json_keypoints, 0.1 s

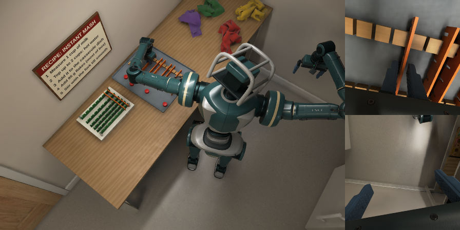R 313 -365 1161, 0 0 -100, 0 100 0, 110. L 382 576 833, 0 0 -100, -35 -94 0, 17. Base. Camera -610 72 2379, 38 14 -91, 27 -96 -3
{"right": {"points": [313.0, -364.6, 1280.7, 313.1, -429.5, 1160.7, 313.1, -299.5, 1160.7]}, "left": {"points": [382.7, 575.4, 952.9, 375.7, 558.6, 832.9, 388.7, 592.9, 833.0]}, "base": [0.0, 0.0, 0.000]}

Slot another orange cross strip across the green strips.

{"right": {"points": [313.2, -364.5, 1280.8, 313.2, -429.4, 1160.8, 313.2, -299.4, 1160.8]}, "left": {"points": [382.6, 575.4, 952.9, 378.7, 566.4, 832.9, 385.7, 585.1, 833.0]}, "base": [-0.1, 0.0, 0.000]}
